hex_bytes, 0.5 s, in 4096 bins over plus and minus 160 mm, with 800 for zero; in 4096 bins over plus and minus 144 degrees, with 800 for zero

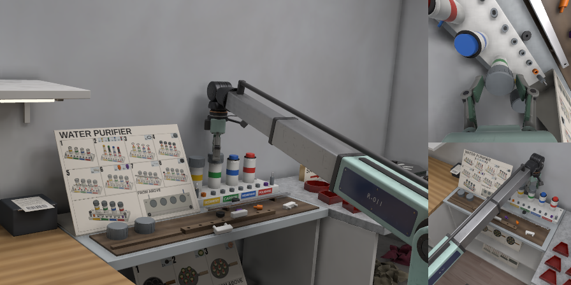R 27 347 1732, 0 100 0, 2 0 -100, 64. Base. Camera 495, 1 17 99, 100 -6 0

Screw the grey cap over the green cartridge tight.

8008008008008008028A3800800800
